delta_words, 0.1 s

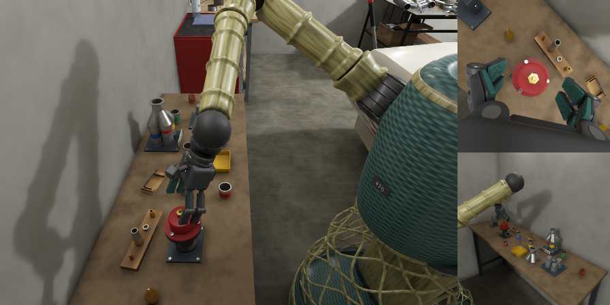R -125 551 441, -37 91 -18, -43 0 90, 100. Camera 735, 0 64 76, 100 0 0

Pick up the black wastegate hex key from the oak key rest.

R up 2 away 1 tipaway 0
